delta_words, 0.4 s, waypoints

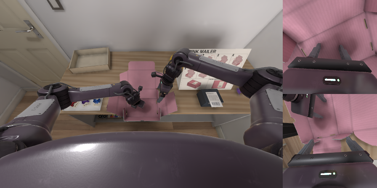R 120 578 335, -21 97 -10, 13 13 98, 110. L -19 692 310, 14 96 25, 87 0 -49, 62. Base. Head 0 60. Camera 1552, 0 87 50, 100 0 0

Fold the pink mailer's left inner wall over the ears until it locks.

R right 4 down 25 away 20 tipaway 1 ccw 10 tipright 6 L left 2 down 15 near 1 tipaway 0 B500500500
